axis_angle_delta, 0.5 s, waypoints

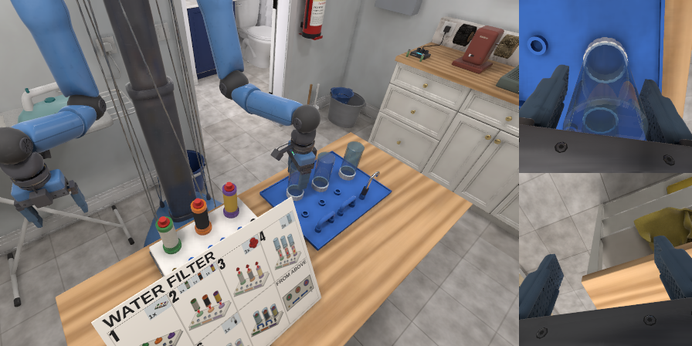R 351 -343 148, 0 0 -100, 0 100 0, 94. L 479 312 96, 0 1 -100, -99 17 0, 72. Base. Camera 973 -104 727, -63 35 -70, 47 88 2

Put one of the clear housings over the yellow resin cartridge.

right position: 0.0 0.0 0.0
left position: 0.0 0.0 -1.0; rotation: 0.19 -0.98 -0.12 0.1; gripper: 5.2
base: 0.0 0.0 0.0
